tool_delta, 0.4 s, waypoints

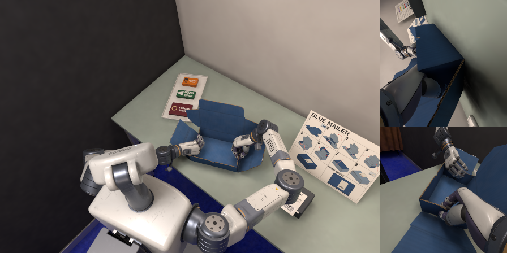R 83 1298 722, -11 96 -27, -94 -1 35, 0, tips 15 42 123, 21 52 125, 5 54 125, -12 46 121, -28 50 109. L -119 1299 829, 31 39 87, -94 -2 35, 0, tips 17 -42 124, 23 -54 125, 5 -53 126, -13 -50 120, -27 -50 109. Base. Camera 1352, -10 81 58, 99 12 0

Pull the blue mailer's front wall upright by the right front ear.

R495498507501500500500t505534481i498477488m500488493r500499499l500500500 L518502509501496497500t504463478i496521489m500511494r501503499l500499500 B500500500
